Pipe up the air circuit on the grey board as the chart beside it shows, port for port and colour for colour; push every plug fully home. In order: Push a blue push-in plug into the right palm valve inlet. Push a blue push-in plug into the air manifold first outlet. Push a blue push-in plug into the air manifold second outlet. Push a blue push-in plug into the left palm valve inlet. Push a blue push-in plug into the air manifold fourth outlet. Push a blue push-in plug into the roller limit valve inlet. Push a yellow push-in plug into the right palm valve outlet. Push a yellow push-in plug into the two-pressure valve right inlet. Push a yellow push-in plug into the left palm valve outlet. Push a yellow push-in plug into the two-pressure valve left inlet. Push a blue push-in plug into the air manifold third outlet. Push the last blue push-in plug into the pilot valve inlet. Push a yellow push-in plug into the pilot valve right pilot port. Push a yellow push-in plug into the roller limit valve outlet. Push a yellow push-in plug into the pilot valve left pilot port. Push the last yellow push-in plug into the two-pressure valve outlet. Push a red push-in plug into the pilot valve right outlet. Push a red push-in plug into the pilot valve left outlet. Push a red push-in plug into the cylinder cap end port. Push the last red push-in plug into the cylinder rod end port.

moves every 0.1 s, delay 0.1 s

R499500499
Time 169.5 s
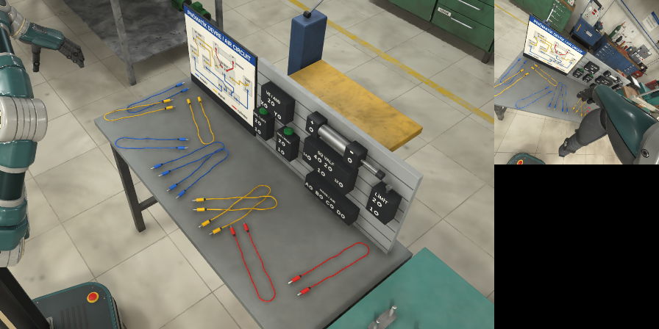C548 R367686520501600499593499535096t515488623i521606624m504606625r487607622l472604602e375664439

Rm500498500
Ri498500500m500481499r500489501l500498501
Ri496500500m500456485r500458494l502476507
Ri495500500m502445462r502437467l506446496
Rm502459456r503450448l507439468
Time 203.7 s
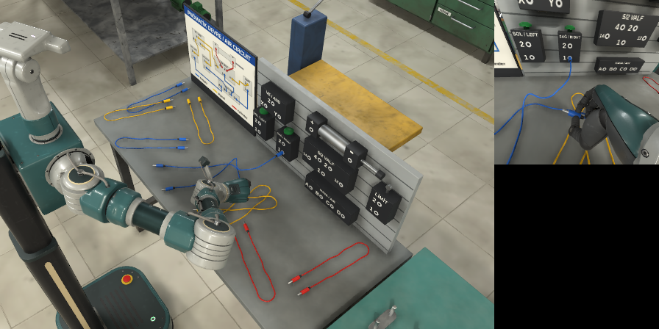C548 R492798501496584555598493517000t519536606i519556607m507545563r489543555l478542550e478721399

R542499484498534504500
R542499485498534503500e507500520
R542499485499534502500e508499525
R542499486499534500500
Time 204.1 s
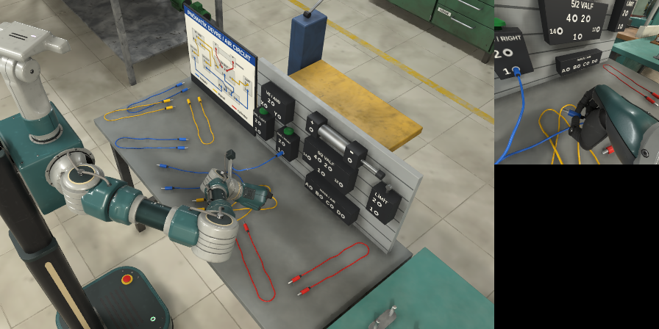C548 R511798494517586548595499469000t519536606i519556607m507545563r489543555l478542550e480721405

R541500489499531500500
R539501494500527499500
R535503501500521499500
R530504507500514499500e504506530
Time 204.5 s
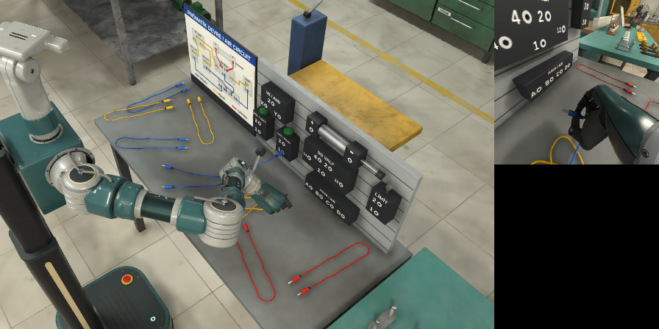C548 R529799488535586536572500431000t519536606i519556607m507545563r489543555l478542550e483722415

R524505511499507500500e503504527
R519505512e502505523
R512504510500501499500t502516490i504484489
R506502506t501511494i502488493m500500499
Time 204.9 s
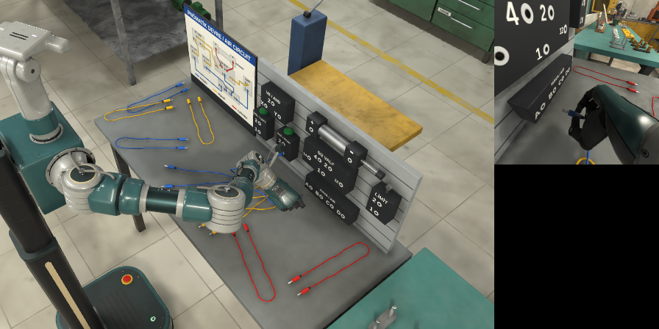C548 R541801492539587530562499422000t519536606i519556607m507545563r489543555l478542550e484725426

R502500503t501507496i502492495
hold
hold
hold
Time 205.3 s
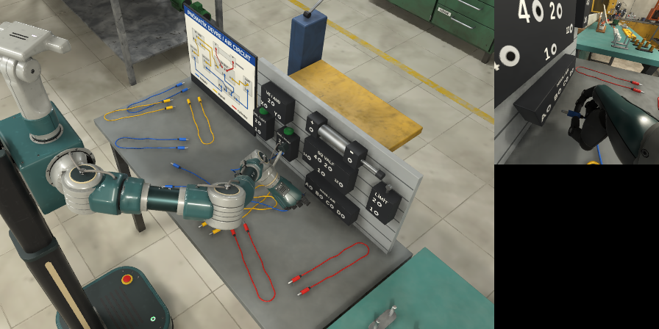C548 R543802493540586531562499421001t519535606i520556607m507545562r489543555l478542550e484726429

R498499500
hold
hold
R501498503499501501500
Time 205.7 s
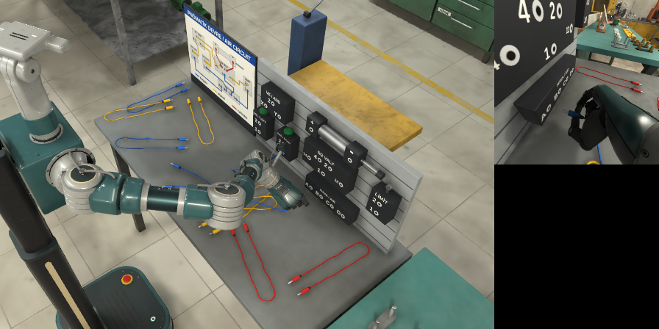C548 R543802493540586531562499421000t519535606i520556607m507545562r489543555l478542550e484726429

R503497507499502502500
R505497511498502503500
R506497511498503503500
R506497510498502502500
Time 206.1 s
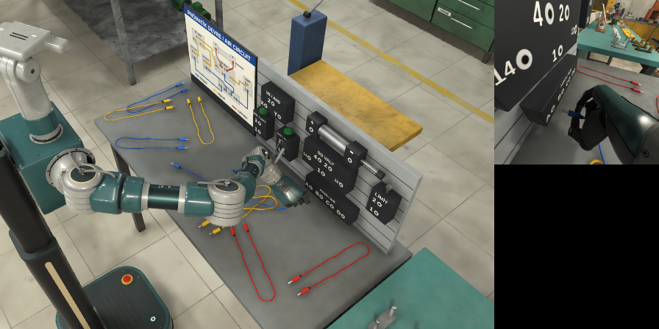C548 R545801496539588529560500420000t519535606i520556607m507545562r489543555l478542550e484726432

R504498507499501501500
R503498504
R502499503
hold
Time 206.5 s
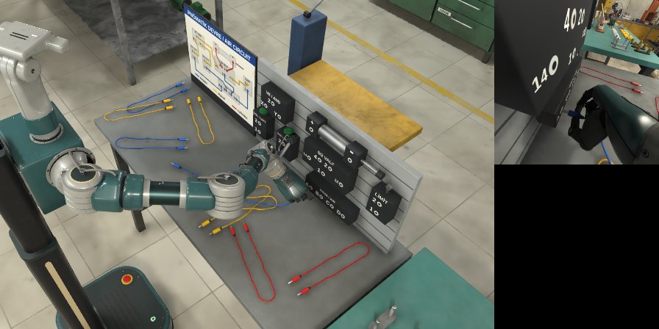C548 R547801499537589526559500419000t519535606i520556607m507545562r489543555l478542550e484726437

hold
hold
hold
hold
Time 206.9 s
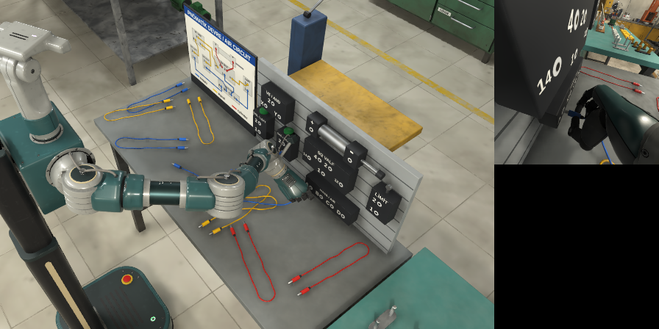C548 R548801499537589526559500419001t519535606i520556607m507545562r489543555l478542550e484726438

R499499501t501510495i501490494m500500501
R500498502t501511495
R500498502
R500499502t502512494i503489493
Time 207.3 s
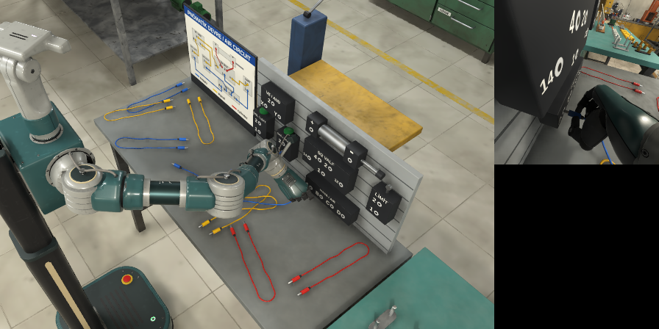C548 R548801499537589526559499419000t519535606i519556607m507545563r489543555l478542550e484727438

R501499503500501500500t502514492i503487491
R502499503t503517491i504485490
R503498504500502500500t503519489i504483488
R503498506500503499500t503521487i504481486
